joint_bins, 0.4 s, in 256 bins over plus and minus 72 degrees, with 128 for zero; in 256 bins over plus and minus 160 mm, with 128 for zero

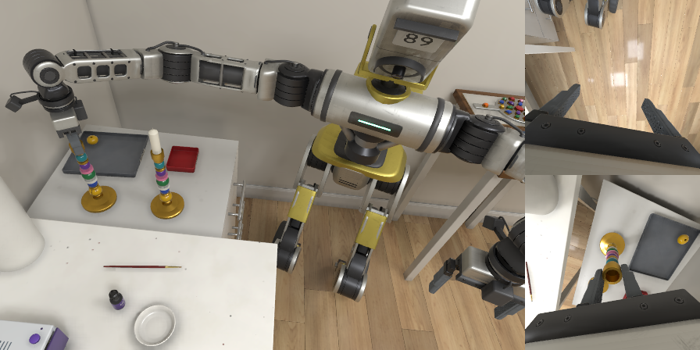R joints 94 79 -77 53 80 -104 -169, 367 -656 217, 0 0 -100, -62 -79 0, 31. L joints 104 65 -91 118 101 -97 54, 373 265 218, 0 0 -100, 0 100 0, 110. Torso joints 258. Base. Camera 789 -37 819, -65 -21 -73, -38 92 8

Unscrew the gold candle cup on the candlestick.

125 128 132 128 127 127 179 97 128 128 128 128 128 128 128 255 128 128 128 128
